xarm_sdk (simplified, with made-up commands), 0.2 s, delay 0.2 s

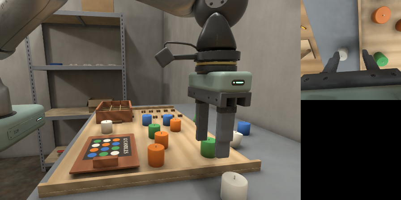R 621 -307 893, -1 0 -100, 0 100 0, 56. Base. Camera 472 -553 1013, 16 97 -16, 99 -17 -1
arm.set_servo_cartesian([620.7, -307.4, 893.4, -179.9, -0.4, -179.9])
arm.set_gripper_position(434)
base.move(0.0, 0.0, 0.0)

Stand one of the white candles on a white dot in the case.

arm.set_servo_cartesian([635.1, -341.5, 867.0, -179.7, -0.1, -179.9])
base.move(0.0, 0.2, 0.0)
